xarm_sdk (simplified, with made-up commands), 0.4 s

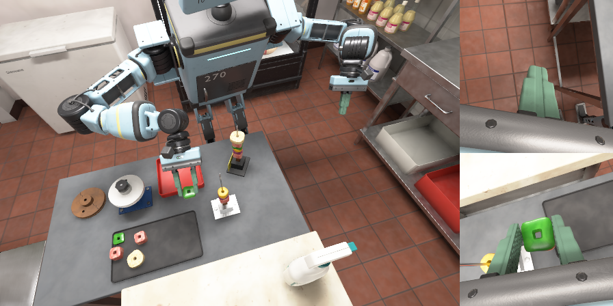R 556 -293 226, 69 -13 -71, -18 -98 0, 36. L 465 317 231, 46 -21 -86, -43 -90 -1, 0. Base. Camera 887 -255 824, -56 17 -81, 36 93 -5
right.set_servo_cartesian([556.0, -292.8, 225.6, -179.8, -44.8, -10.7])
right.set_gripper_position(279)
left.set_servo_cartesian([464.8, 317.1, 230.6, -179.7, -30.4, -25.5])
left.set_gripper_position(0)
base.move(0.0, 0.0, 0.0)

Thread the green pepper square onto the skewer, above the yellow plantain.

right.set_servo_cartesian([536.7, -257.9, 287.4, -180.0, -44.5, -5.5])
right.set_gripper_position(257)
left.set_servo_cartesian([465.1, 317.4, 230.8, -179.7, -30.4, -25.5])
left.set_gripper_position(3)
base.move(0.0, -0.1, 0.0)
